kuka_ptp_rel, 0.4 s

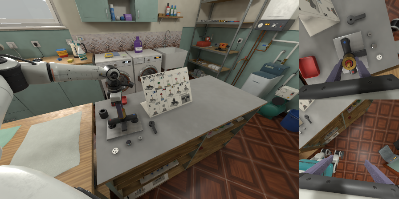R joints 10 132 23 109 -39 102 -150, 290 -332 431, 0 0 -100, 0 -100 0, 128. L joints 108 57 -120 91 -81 75 154, 488 362 115, 0 0 -100, -84 -55 0, 48. Torso joints 377. Base. Head 22 38. Camera 150 33 559, 73 30 -61, 38 -93 0

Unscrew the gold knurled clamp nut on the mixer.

R: PTP_REL {A1 0.06, A2 -0.05, A3 -0.03, A4 0.03, A5 -0.01, A6 0.02, A7 0.00}
L: PTP_REL {A1 0.00, A2 0.06, A3 0.08, A4 0.11, A5 -0.04, A6 0.07, A7 7.82}
L: GRIP(58.4)
